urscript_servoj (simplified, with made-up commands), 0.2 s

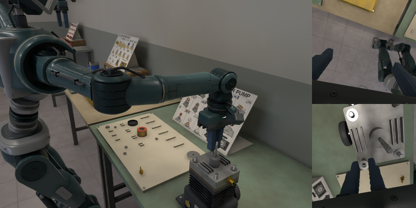R joints 83 83 -85 73 -90 88 -95, 397 -606 214, 0 0 -100, -100 9 0, 17. L joints 20 136 2 105 139 -100 12, 283 396 512, 0 0 -100, 0 -100 0, 110. Torso joints 436. Base. Camera -95 -960 605, 55 73 -40, 80 -60 0
right: servoj([1.4538, 1.4534, -1.4867, 1.2776, -1.5728, 1.5376, -1.6545])
right: rq_move(215)
left: servoj([0.3468, 2.3713, 0.0340, 1.8374, 2.4302, -1.7408, 0.2129])
left: rq_move(0)
set_torso([0.436])
set_base([0.000, 0.000, 0.0000])

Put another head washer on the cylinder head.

right: servoj([1.4478, 1.4534, -1.4897, 1.2817, -1.5723, 1.5287, -1.6499])
right: rq_move(221)
set_base([0.000, 0.000, -0.0001])
